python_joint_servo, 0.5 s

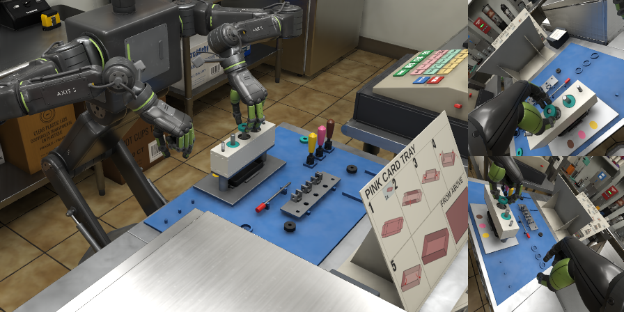R joints 112 74 -95 120 95 -65 14, 429 -251 220, 0 1 -100, 82 57 0, 15, tips 15 26 124, 15 68 125, 6 44 74, -10 40 66, -22 39 60. L joints 94 24 -82 118 62 -91 82, 432 5 180, -3 -1 -100, -98 18 3, 24, tips 15 -27 124, 24 -66 125, 6 -65 125, -10 -43 56, -22 -42 51. Torso joints 380. Base. Camera 1179 -1021 908, -51 67 -55, 79 61 0
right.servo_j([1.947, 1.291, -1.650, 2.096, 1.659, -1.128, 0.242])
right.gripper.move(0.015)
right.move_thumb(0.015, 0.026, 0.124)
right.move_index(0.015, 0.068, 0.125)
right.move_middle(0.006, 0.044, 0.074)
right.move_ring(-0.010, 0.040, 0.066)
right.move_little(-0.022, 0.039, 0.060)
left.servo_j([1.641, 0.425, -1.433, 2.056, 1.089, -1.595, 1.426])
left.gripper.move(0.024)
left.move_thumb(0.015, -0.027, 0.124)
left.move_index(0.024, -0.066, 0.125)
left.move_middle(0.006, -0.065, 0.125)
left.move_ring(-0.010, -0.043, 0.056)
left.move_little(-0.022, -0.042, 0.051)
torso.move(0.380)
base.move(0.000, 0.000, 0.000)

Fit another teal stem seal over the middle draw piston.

right.move_middle(0.007, 0.044, 0.074)
right.move_ring(-0.010, 0.041, 0.065)
right.move_little(-0.021, 0.040, 0.059)
left.servo_j([1.625, 0.430, -1.443, 2.065, 1.069, -1.588, 1.431])
left.gripper.move(0.009)
left.move_thumb(0.017, -0.036, 0.122)
left.move_index(0.023, -0.059, 0.124)
left.move_middle(0.006, -0.062, 0.124)
left.move_ring(-0.010, -0.042, 0.056)
left.move_little(-0.022, -0.041, 0.051)
